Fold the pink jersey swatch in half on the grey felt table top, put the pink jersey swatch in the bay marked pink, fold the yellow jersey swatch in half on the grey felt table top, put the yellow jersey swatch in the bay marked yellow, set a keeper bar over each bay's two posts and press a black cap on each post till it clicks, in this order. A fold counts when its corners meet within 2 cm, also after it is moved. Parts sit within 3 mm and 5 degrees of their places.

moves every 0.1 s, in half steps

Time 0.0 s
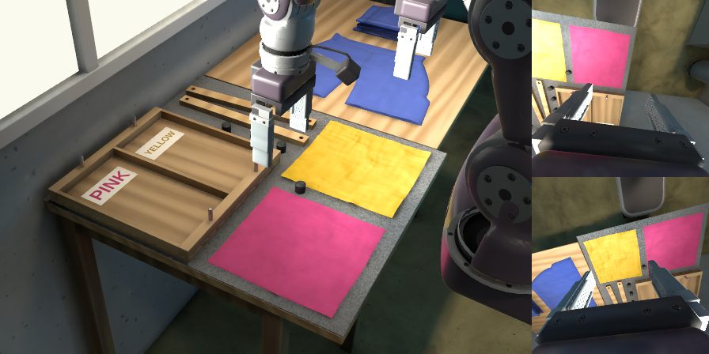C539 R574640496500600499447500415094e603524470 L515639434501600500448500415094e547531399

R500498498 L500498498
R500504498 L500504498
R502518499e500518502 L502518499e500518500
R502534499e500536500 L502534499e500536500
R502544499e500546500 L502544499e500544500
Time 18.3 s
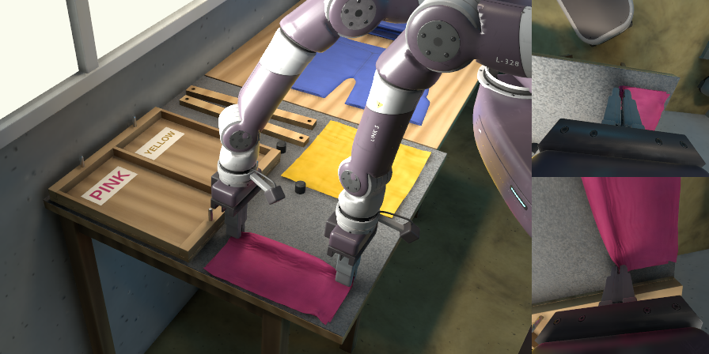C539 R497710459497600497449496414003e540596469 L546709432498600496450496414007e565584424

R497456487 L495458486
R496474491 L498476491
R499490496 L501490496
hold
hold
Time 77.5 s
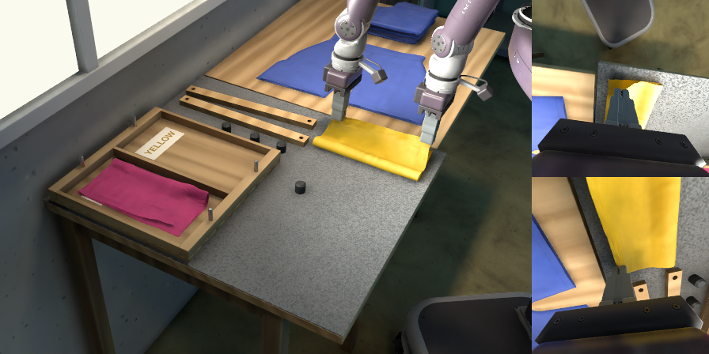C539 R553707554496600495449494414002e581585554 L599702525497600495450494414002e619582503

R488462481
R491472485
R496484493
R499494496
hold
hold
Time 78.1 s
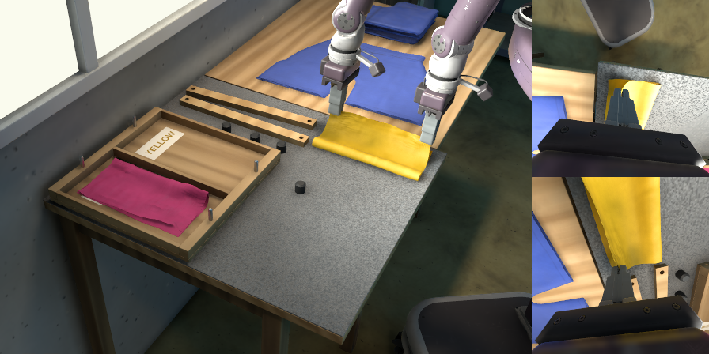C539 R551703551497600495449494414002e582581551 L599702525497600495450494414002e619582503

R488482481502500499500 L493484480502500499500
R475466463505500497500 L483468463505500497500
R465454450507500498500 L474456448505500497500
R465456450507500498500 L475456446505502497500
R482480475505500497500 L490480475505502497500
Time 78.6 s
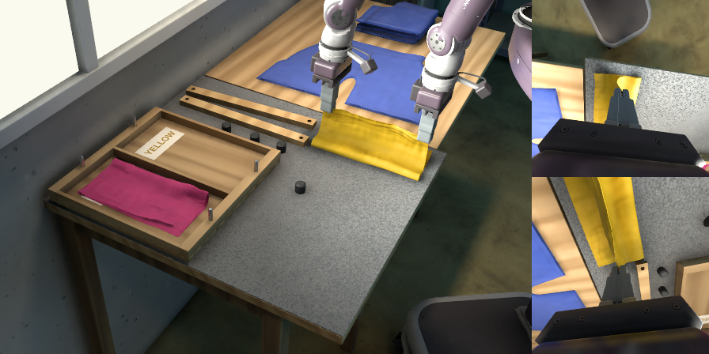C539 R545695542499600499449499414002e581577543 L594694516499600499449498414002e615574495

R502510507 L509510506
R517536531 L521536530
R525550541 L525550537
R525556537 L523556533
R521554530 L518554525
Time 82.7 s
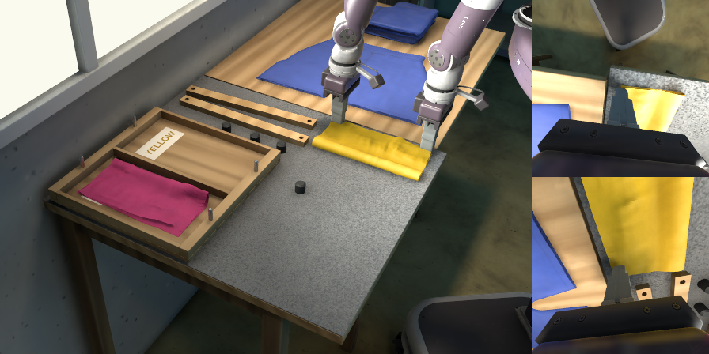C539 R554712556500600500449500414000e579588552 L601711531500600500449500414000e618590506

R505520512 L515520506
L510510502
R502498500 L504500499
R502482499 L502480499
R501462496502500500510 L501462496500500500510
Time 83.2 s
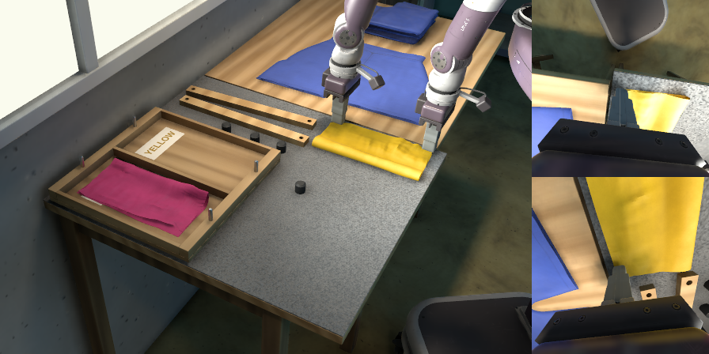C539 R554712557500600500449500414000e579589553 L603711532500600500449500414000e619591507

R490456481502500500509 L493456480500500500509
R479462462502500499516 L480464458502500499516
R465472442 L464474437
R456478429502500499522 L457480425502500499510
R459482427502500499500 L457484425502500499500
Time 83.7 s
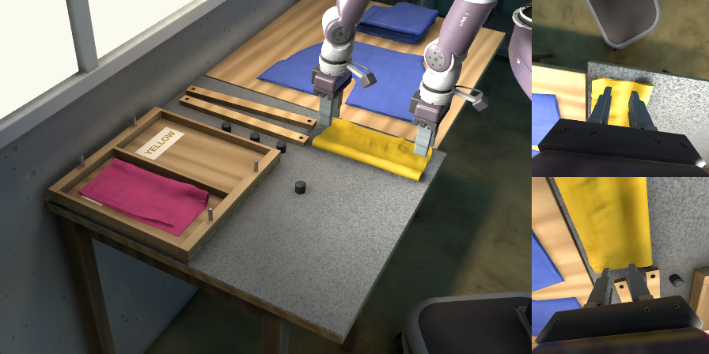C539 R546704544501600503449503414031e579584544 L595703518502600503449503414032e614582498

R463484437502500499505 L464486433502500499504
R473488452 L474488448
R482492466 L482492464
R492494483500500500500 L492496482
R497496495
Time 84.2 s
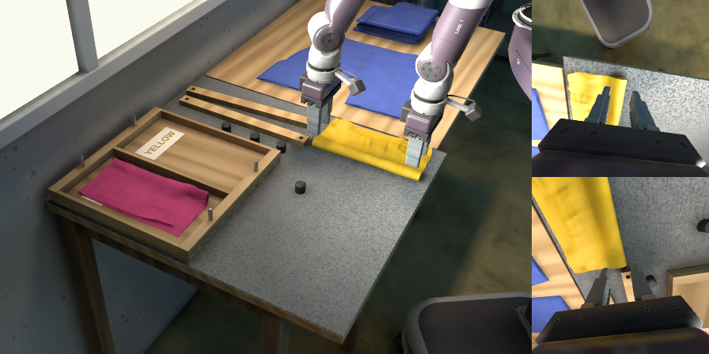C539 R540702535502600504449504414036e578585536 L589701508502600504449504414036e608579490

hold
hold
hold
R504520499502500500500 L502520499502500499500
R507540498502500499500 L502540499505500497503
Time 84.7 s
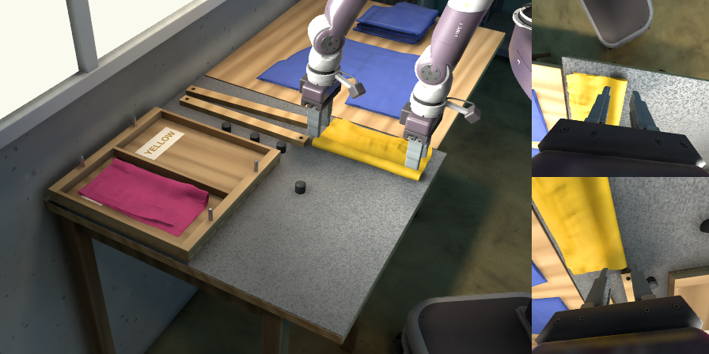C539 R541705535502600505449505414036e577587536 L590704508503600504450505414036e608580490

R507546498503500497500 L502546499
R505538497502498499500 L502538500
R504530499 L504530501502500500500
R504522499 L504524499
R502512499
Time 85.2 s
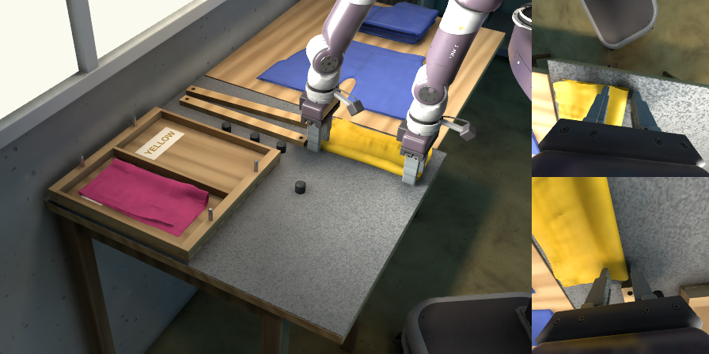C539 R542714535503600506450507414036e575595535 L590713508504600506450507414039e606589491

L500504498
R500500498502500500503
L500500498
R500500498500500500500
hold
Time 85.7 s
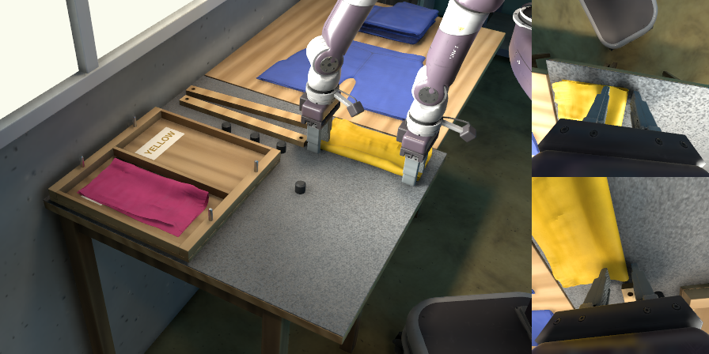C539 R542714535504600506450507414039e575596535 L590713508504600506450507414039e605590491

hold
R502500500500500500489 L502500500502500500489
R503500503500500500478 L503500505502500500478
R505500505 L505500505
R505500503501502502492 L505500505500500500492
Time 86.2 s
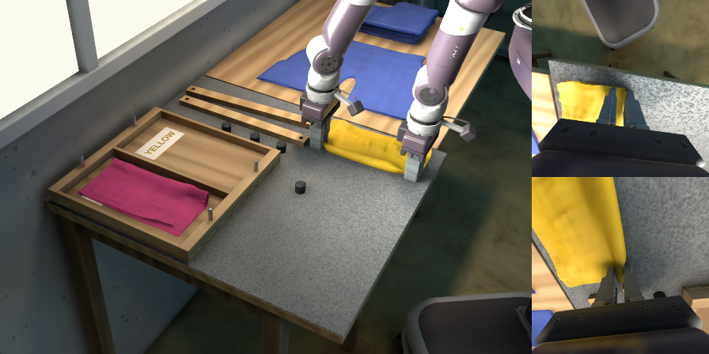C539 R542714536504600506450507414009e575596536 L590713509503600506450507414009e606590491

R507500506 L505500505
R505500505500500500495 L507500506500500500495
R507498506 L507500506500500500495
L505498503
hold
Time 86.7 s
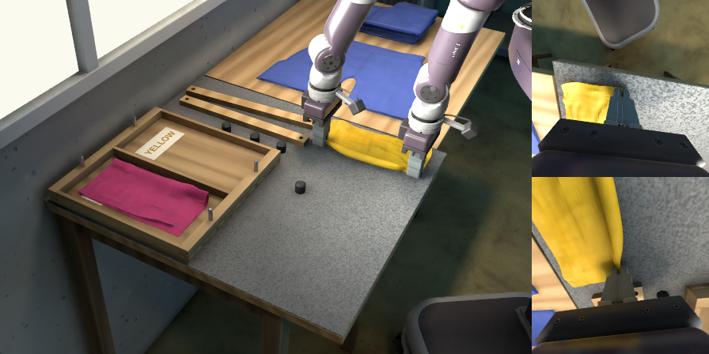C539 R543714537503600506449507414004e575595536 L591713510503600506450507414003e607590492

R502494500 L502496500
R504476501 L502480500
R504460501 L501462502
R506456501 L503456503
R506462501 L506462501
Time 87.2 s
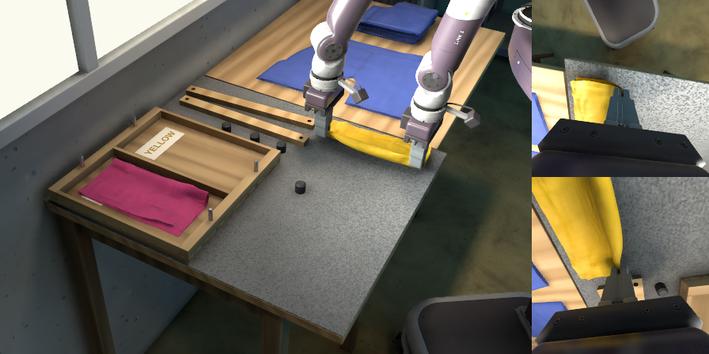C539 R543707537503600506449507414004e577589537 L591706511503600506450507414003e608584492

R502476500 L504476501
hold
hold
hold
hold
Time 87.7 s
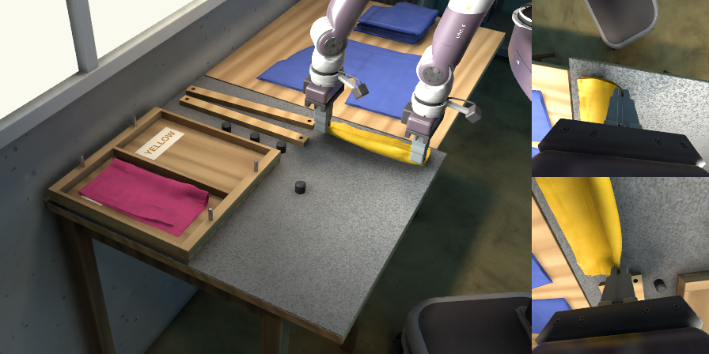C539 R543705537503600506449507414004e577587537 L591704511504600506450507414003e609582491

R512476511498500501500 L510478511498500501500
R518452525497500503500 L518454525495500503500
R525428539495500505500 L525430539493500502500
R527416546493500502500 L525418548493500504500
R512408549494500500500 L510410548
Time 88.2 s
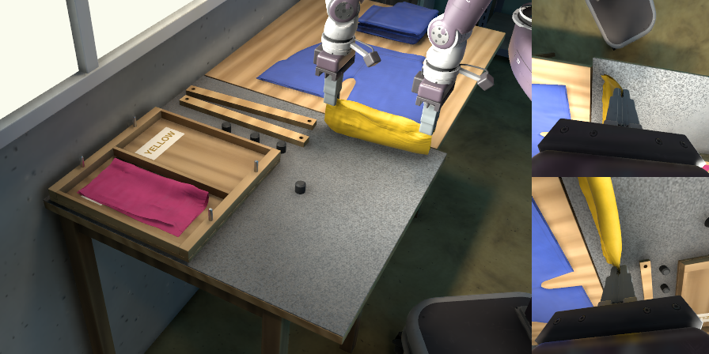C539 R548689546500600501449501414004e583574544 L596689520500600501449501414003e617572495

R491406549498500501500 L490408549498502501500
R466414551500500502500 L464416551500500502500
R446430556502498507500 L442430555503500503500
R429456567504496517500 L427456566511498507500
R423478573504496526500 L420480572518498511500
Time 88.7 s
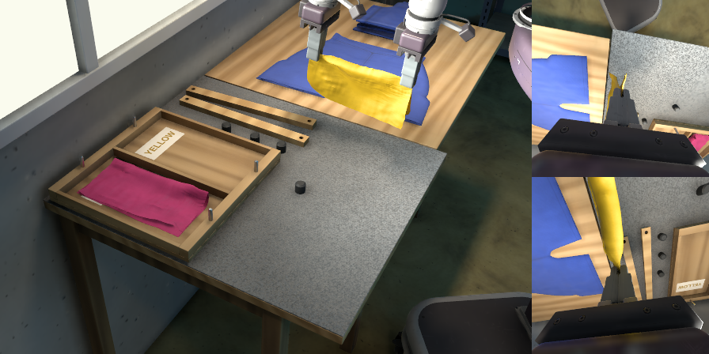C539 R534672562491600501451496413004e589565552 L582672536497600505450503413003e619566495

R423490573505496528500 L421494573521498514500
R429494568507496529500 L427496566519498513500
R446496550505496522500 L444498550515498512500
R464496534504498516500 L461498533512500509500
R481496516501500511500 L481498518
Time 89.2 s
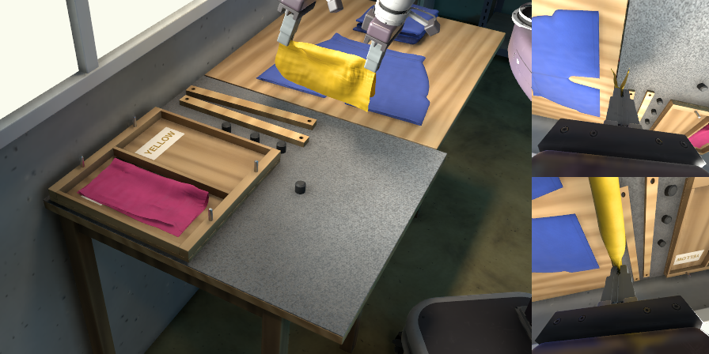C539 R520672576473596503455491411004e587570559 L566671550488598518450510414003e613574498

R495498505501500504500
R502498499
hold
hold
hold
